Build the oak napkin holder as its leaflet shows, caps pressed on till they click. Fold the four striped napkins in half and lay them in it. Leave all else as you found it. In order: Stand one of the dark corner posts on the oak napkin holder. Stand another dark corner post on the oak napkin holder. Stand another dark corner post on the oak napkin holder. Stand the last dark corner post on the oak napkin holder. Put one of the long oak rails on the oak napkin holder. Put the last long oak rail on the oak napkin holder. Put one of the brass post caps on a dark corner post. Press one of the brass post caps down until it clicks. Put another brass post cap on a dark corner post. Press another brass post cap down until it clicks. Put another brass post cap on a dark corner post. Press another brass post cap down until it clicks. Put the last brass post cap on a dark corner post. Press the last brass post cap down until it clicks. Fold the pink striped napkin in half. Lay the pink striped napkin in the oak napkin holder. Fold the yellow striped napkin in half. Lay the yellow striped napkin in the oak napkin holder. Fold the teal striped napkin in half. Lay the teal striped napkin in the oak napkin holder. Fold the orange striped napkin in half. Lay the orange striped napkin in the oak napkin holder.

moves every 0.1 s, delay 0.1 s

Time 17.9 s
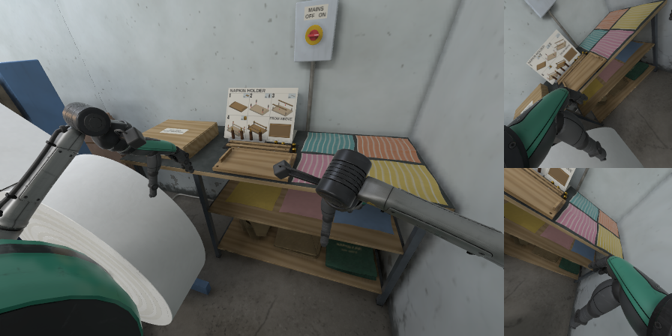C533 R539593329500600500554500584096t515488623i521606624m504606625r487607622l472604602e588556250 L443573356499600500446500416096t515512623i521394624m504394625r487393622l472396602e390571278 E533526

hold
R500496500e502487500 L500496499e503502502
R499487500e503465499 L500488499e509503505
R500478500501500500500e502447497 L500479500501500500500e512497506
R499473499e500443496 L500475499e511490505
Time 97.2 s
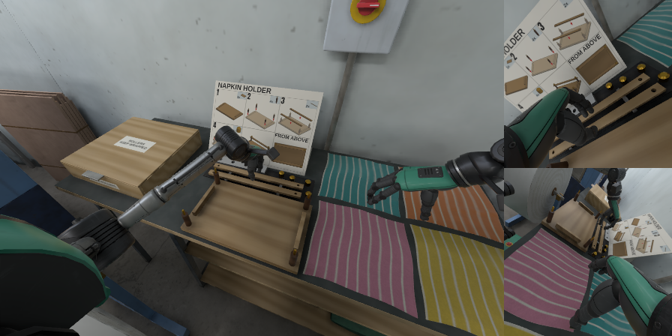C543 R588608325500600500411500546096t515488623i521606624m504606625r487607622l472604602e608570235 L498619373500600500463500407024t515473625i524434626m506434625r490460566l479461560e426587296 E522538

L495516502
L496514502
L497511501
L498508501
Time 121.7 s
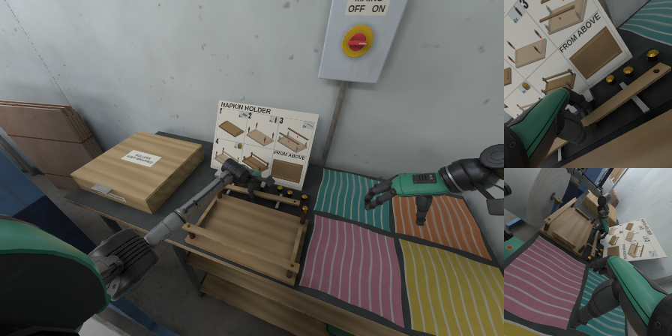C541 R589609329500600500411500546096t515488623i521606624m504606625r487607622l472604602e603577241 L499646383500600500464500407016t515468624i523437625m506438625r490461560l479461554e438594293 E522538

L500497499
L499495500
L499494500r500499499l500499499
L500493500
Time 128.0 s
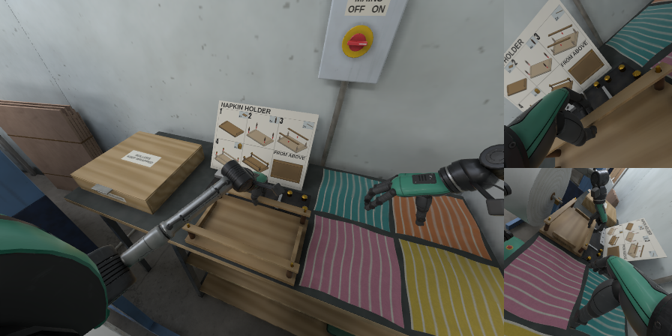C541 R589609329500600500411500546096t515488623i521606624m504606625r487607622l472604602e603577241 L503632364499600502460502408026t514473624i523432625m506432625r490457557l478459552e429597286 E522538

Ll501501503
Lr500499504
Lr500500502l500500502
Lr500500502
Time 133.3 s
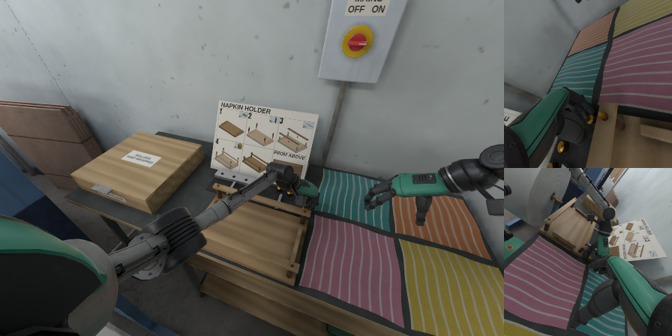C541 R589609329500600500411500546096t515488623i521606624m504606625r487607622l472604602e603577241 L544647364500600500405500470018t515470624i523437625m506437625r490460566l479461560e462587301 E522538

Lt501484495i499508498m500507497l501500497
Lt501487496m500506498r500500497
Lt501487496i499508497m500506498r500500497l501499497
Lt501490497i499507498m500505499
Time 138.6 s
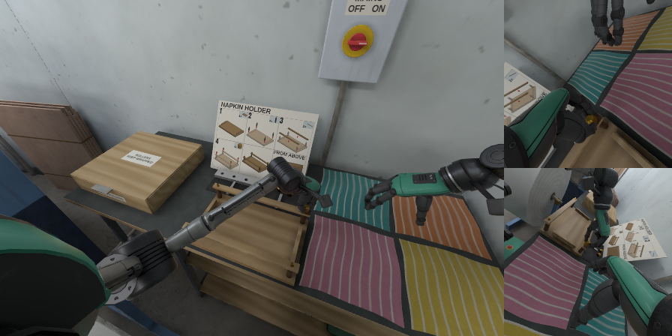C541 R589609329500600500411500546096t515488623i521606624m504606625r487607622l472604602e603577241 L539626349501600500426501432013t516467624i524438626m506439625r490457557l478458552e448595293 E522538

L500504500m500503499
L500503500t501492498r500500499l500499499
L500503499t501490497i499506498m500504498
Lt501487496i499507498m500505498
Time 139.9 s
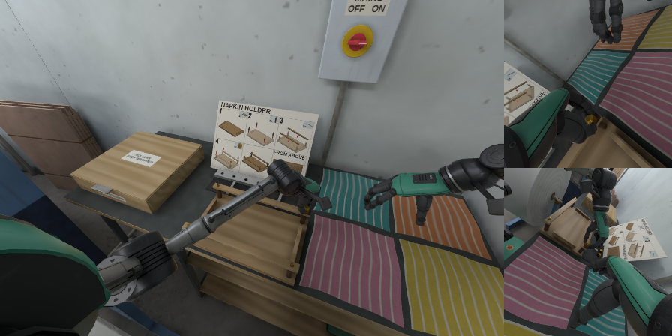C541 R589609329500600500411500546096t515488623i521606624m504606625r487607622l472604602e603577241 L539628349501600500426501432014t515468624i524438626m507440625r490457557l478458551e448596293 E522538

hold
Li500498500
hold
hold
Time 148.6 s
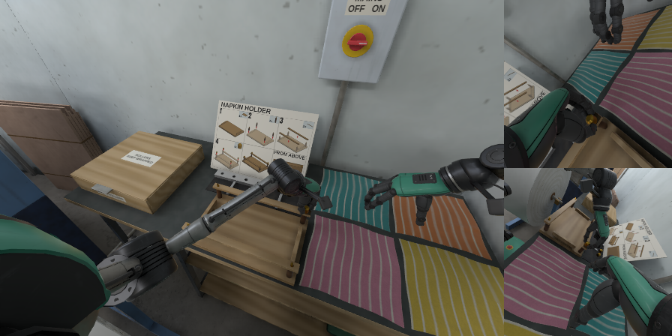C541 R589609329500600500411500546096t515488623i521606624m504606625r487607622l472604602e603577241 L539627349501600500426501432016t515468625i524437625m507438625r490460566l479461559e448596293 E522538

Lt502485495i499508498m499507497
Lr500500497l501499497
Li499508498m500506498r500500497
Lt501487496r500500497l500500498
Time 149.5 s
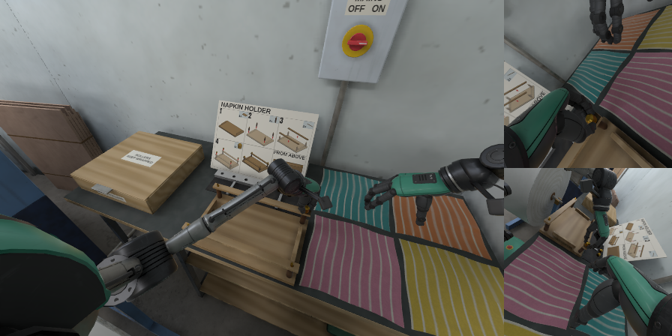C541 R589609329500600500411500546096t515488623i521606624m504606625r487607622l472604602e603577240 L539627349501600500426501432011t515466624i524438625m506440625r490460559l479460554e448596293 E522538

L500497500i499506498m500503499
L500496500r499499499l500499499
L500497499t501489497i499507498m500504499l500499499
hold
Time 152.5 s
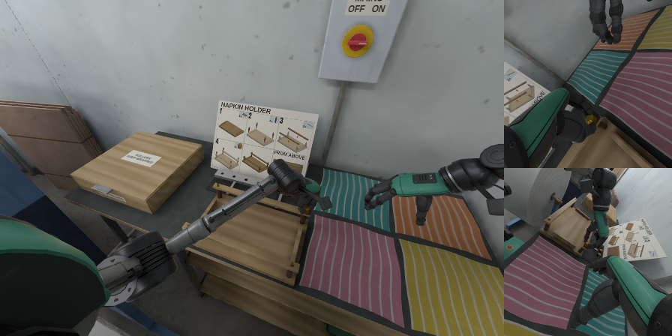C541 R589609329500600500411500546096t515488623i521606624m504606625r487607622l472604602e603577241 L539627349501600500426501432012t515467624i524439625m507440625r490457556l478458551e448596293 E522538

Lt501496499l501501502
Lr500501502
L500501500r500501502
Ll500500501
hold
L500501500t501495498
Lt502494498
Lt501497499i500502499
Lt500500501i500500501m500500501
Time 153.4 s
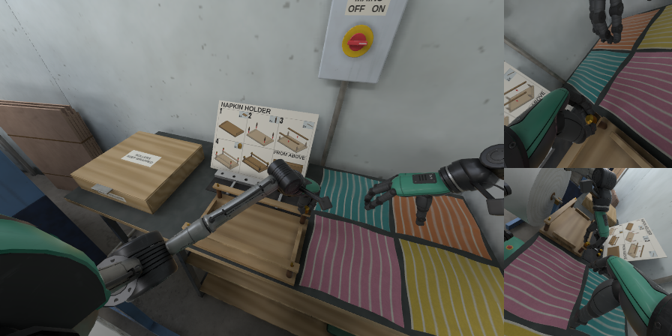C541 R589609329500600500411500546096t515488623i521606624m504606625r487607622l472604602e603577241 L539628349501600500426501432013t515467624i524439625m507440625r490458559l478459553e448596293 E522538

Lt500501500i500499500m500499500
Lt500502500i500498500m500498500
Lt500502499i500498499m500497499
Lt500503500i500497500m500496500
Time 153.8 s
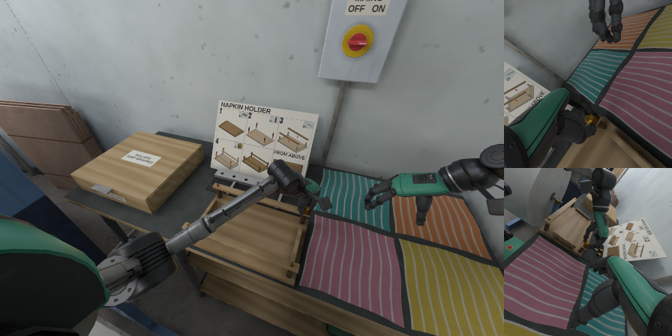C541 R589609329500600500411500546096t515488623i521606624m504606625r487607622l472604602e603577241 L539628349501600500426501432016t515469624i524437625m507439625r490458559l478459553e448596293 E522538

Lt500505500i500495500m500494500r500500502l500500502
Lm500495500r500501505
Ll501502503
Lr500501505l501502504
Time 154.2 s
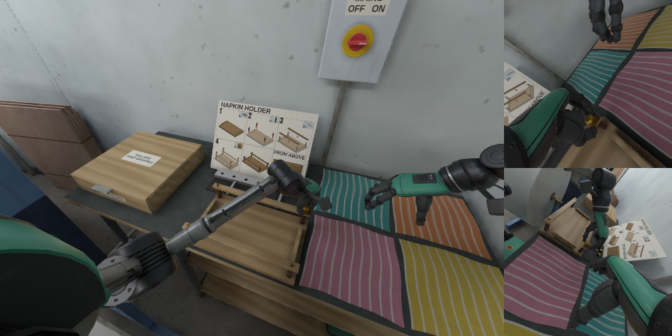C541 R589609329500600500411500546096t515488623i521606624m504606625r487607622l472604602e603577241 L539628349501600500426501432026t514474624i524432625m507433625r490459562l478459555e448596293 E522538

Lr500500502
Lr500500502
Ll500500501
Ll500500501
hold
L500498500t501502500i500498500m500498500
L500496500
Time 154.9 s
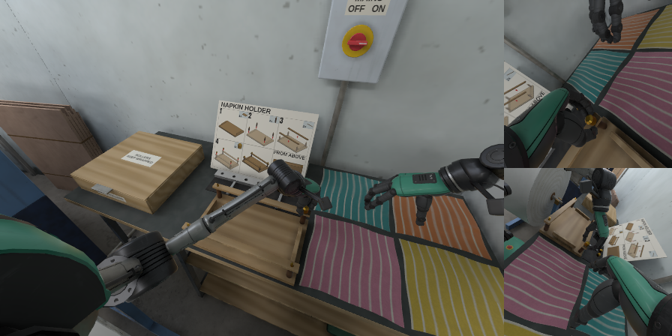C541 R589609329500600500411500546096t515488623i521606624m504606625r487607622l472604602e603577241 L539628349501600500426501432027t514474624i524432625m507432625r490459566l479461559e448596293 E522538

L500493500
L499490500
L500487501
L500485502
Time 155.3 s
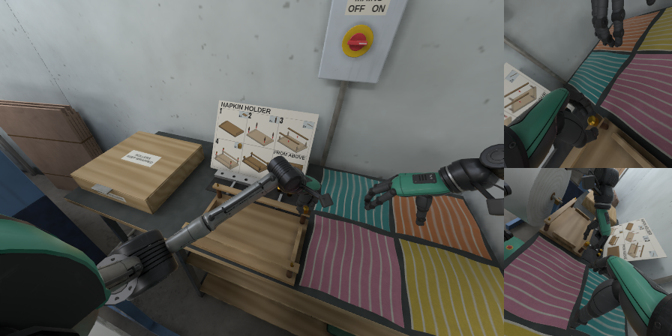C541 R589609329500600500411500546096t515488623i521606624m504606625r487607622l472604602e603577241 L539625349501600500426501432031t515476624i524430625m507430625r490459566l479461559e448595294 E522538

L503486508500499500500
L506490520500498500500
L509495531500497500500
L510500537500497501500
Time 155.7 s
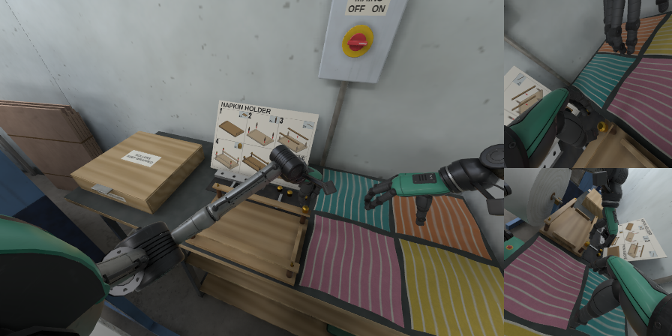C541 R589609329500600500411500546096t515488623i521606624m504606625r487607622l472604602e603577241 L541620355501600500428501431031t515476624i524430625m507430625r490459566l479461559e451593297 E522538

L510503539500496501500
L511504538501496501500e519478519
L510507535501497500500e516477518
L507513530501497500500e516481512
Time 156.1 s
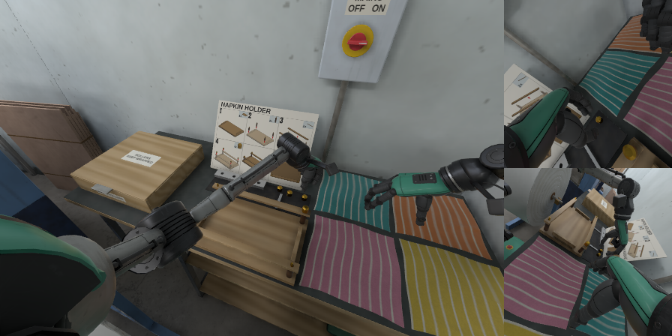C541 R589609329500600500411500546096t515488623i521606624m504606625r487607622l472604602e602577240 L545621370500600499431499427031t515476624i524430625m507430625r490459566l479461559e460586303 E522538

L505520520
L503525510
L501529503
L500530500
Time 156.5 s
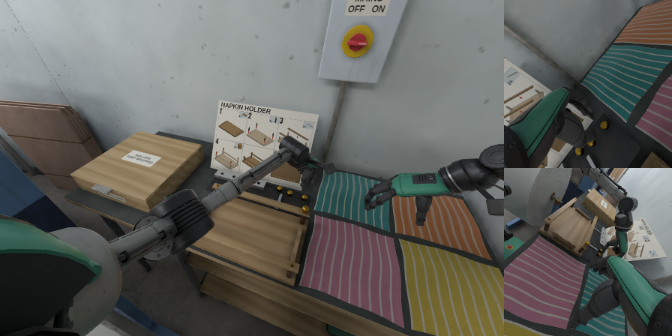C541 R589609329500600500411500546096t515488623i521606624m504606625r487607622l472604602e602577240 L547630378500600499433499426031t515476624i524430625m507430625r490459566l479461559e466580306 E522538

L499528499
L500525499
L500520500
L500515500
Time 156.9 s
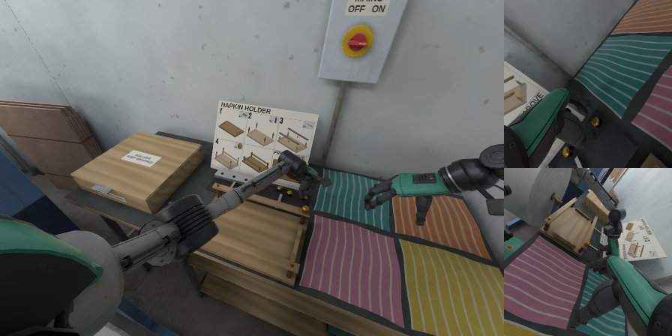C541 R589609329500600500411500546096t515488623i521606624m504606625r487607622l472604602e603577241 L547641377500600499433499426031t515476624i524430625m507430625r490459566l479461559e468582304 E522538

L500511500
L500508500
L500506500
L500505500
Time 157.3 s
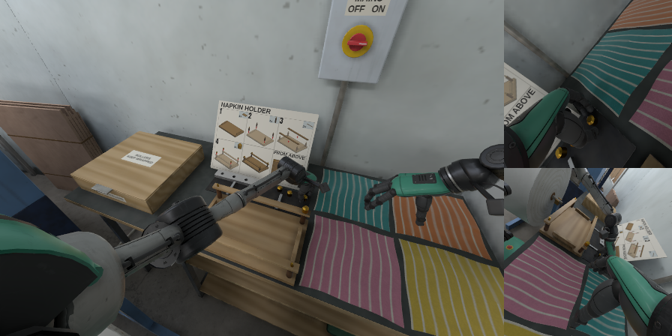C541 R589609329500600500411500546096t515488623i521606624m504606625r487607622l472604602e603577241 L547646377500600500433500426031t515476624i524430625m507430625r490459566l479461559e470582303 E522538

hold
hold
hold
L499500500
hold
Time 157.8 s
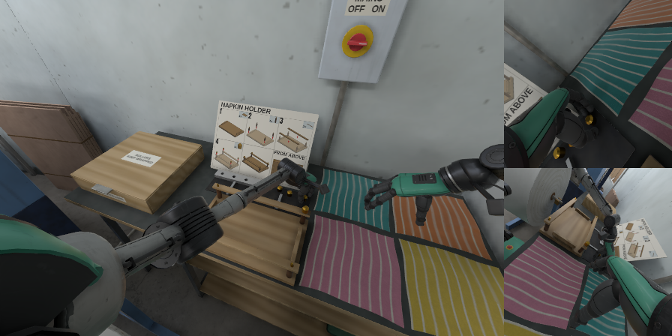C541 R589609329500600500411500546096t515488623i521606624m504606625r487607622l472604602e603577241 L547647377500600500433500426031t515476624i524430625m507430625r490459566l479461559e471582303 E522538

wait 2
Lt500495500i500504500m500505500
Li500510500
Lm500505500
Lt500496500i500504500m500505500
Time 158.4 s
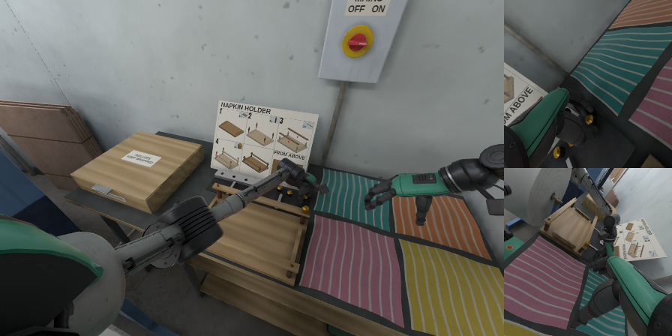C541 R589609329500600500411500546096t515488623i521606624m504606625r487607622l472604602e603577241 L547647378500600500433500426024t515473624i524434625m507433625r490459566l479461559e470582303 E522538

Li500502500m500505500
Lt500497500
Lt500499500i499500500m499500500
Lt500495499i499503499m500502499r500500499
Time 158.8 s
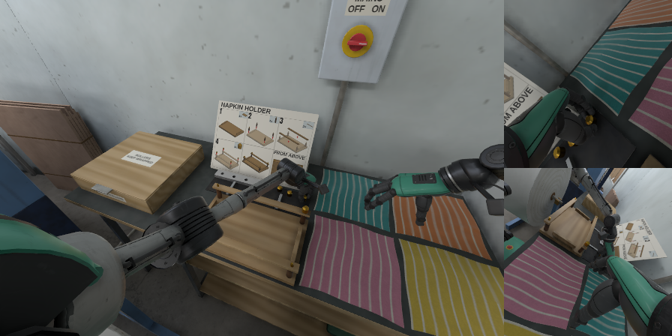C541 R589609329500600500411500546096t515488623i521606624m504606625r487607622l472604602e603577241 L547647378500600500433500426016t515470624i524439625m507439625r490459566l479461559e470582303 E522538

Lt501489497i499505498m500505498r500500497l500500498
Lt500490497m500505498l501500497
Li499506498m500505498r500500497
Li499505499r500500497l501499497
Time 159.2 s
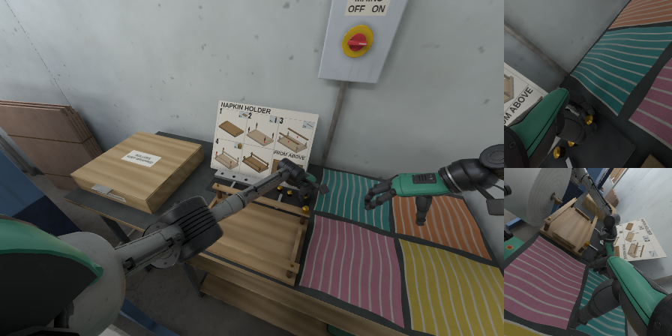C541 R589609329500600500411500546096t515488623i521606624m504606625r487607622l472604602e603577241 L547647378500600500433500426012t516467624i523440625m507440625r490459564l479461558e470582303 E522538

hold
Lr500500497l500500498
Lt501492498m499505498r500500497l500500498
hold
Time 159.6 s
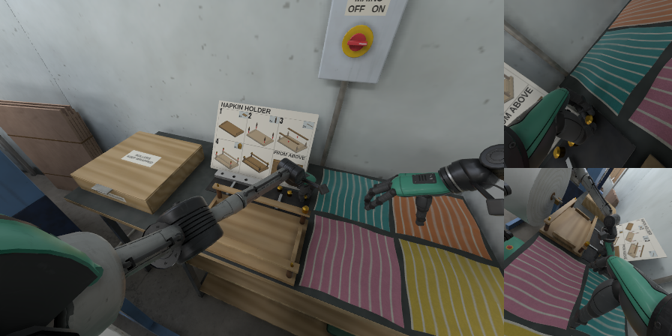C541 R589609329500600500411500546096t515488623i521606624m504606625r487607622l472604602e603577241 L547647378500600500433500426012t515467624i523440625m507440625r490459561l479460555e470582303 E522538

Lr499499497l500499498
L500499500
hold
Lr500499499l500499499
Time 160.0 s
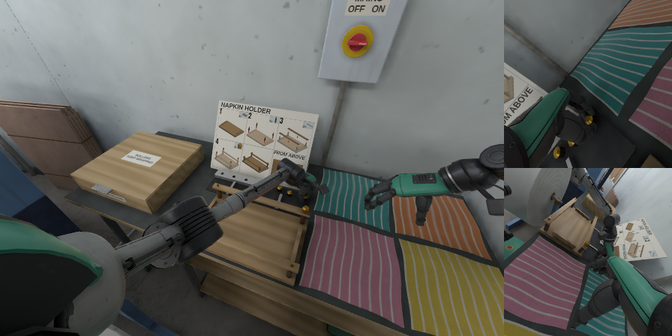C541 R589609329500600500411500546096t515488623i521606624m504606625r487607622l472604602e603577241 L547647378500600500433500426012t515467624i523440625m506440625r490459558l479460553e470582303 E522538

L500499499
hold
L500499500r500499499l500499499
L500498500
L500496500
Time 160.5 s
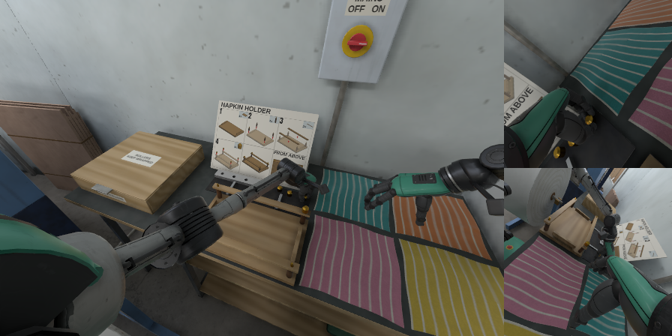C541 R589609329500600500411500546096t515488623i521606624m504606625r487607622l472604602e603577241 L547647377500600500433500426012t515467624i523440625m506440625r490458556l478458551e470582303 E522538

L500495500
L499493500
L499487499
L499480499
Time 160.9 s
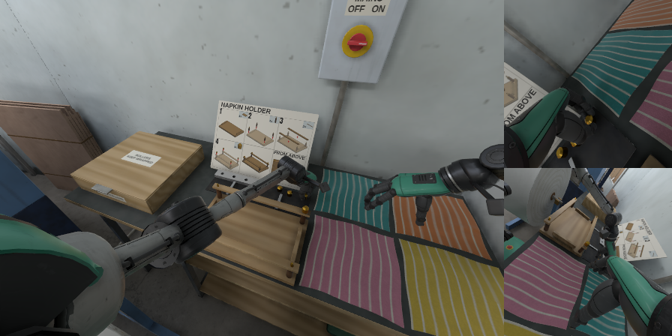C541 R589609329500600500411500546096t515488623i521606624m504606625r487607622l472604602e602577240 L547644377500600500433500426012t515467624i523440625m506440625r490457556l478458551e470582303 E522538

L500472498
L499466498
L499463498
L499462497t500490497i500505498m500505498
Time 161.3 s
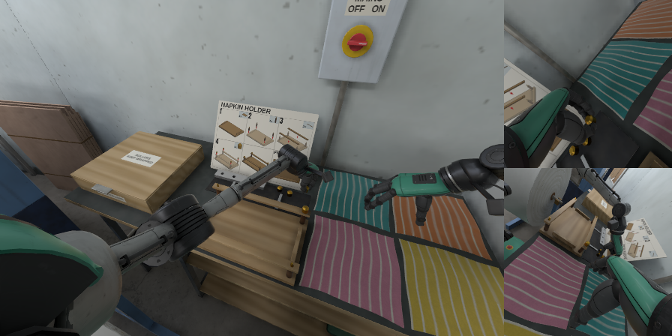C541 R589609329500600500411500546096t515488623i521606624m504606625r487607622l472604602e603577241 L546632377500600500433500426012t516467624i523440625m506440625r490457556l478458551e466582304 E522538

L497465491500499500500t500489497i499506498m500506498
L494470484500497500500t500487496
L491483474499496500500
L489493467499494500500i499507498m500507497
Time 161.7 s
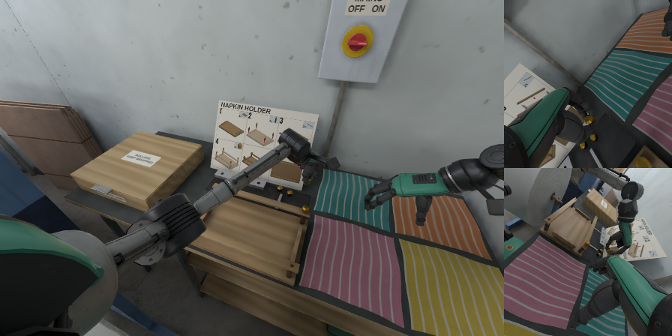C541 R589609329500600500411500546096t515488623i521606624m504606625r487607622l472604602e602577240 L545619372500600501435501424011t515467624i523441625m506440625r490457556l478458551e462583305 E522538

L487500462499493501500e478517488
L487501461499493501500e478515487
L487501461499493500500t501488496i499505498
L487501462499493500500t501489497
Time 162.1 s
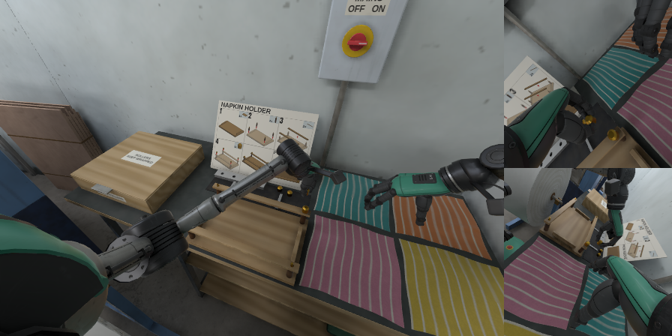C541 R589609329500600500411500546096t515488623i521606624m504606625r487607622l472604602e603577241 L540618357500600500442500418011t515467624i524441625m506440625r490457556l478458551e453589300 E522538

L487501461499494501500t501490497m500506497
L487501461499494501500i499505499
L488501462499493500500m500506498
L487501462499493500500t501489497
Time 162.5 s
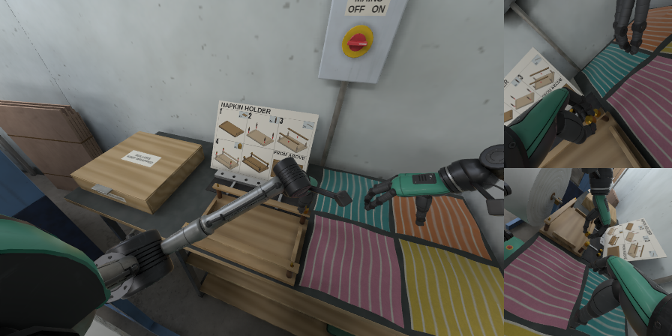C541 R589609329500600500411500546096t515488623i521606624m504606625r487607622l472604602e603577241 L534618342500600500450500413011t515467624i524441625m506440625r490457556l478458551e446595294 E522538

L487501461500493501500
L487501461500493501500t500491497
L488501462499493501500t500493498i499504499m499505498
L488501462499493500500t500494498i499503499m500504498e491507486
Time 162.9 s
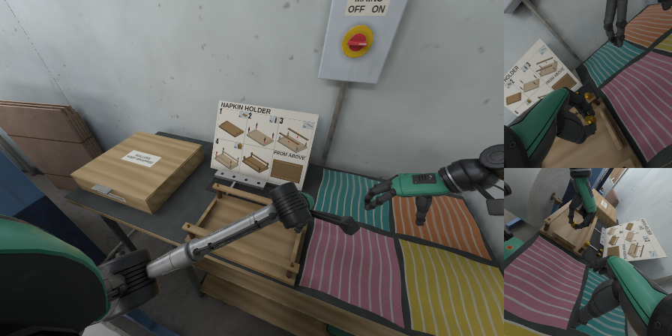C541 R589609329500600500411500546096t515488623i521606624m504606625r487607622l472604602e603577241 L529618326500600501459501409011t515467624i524441625m506440625r490457556l478458551e441599286 E522538

L487501462499493500500t500494499
L487501463499494501500t500495499i500502499r500500501l501500501
L490503470499495501500t500494499
L494505479500496501500
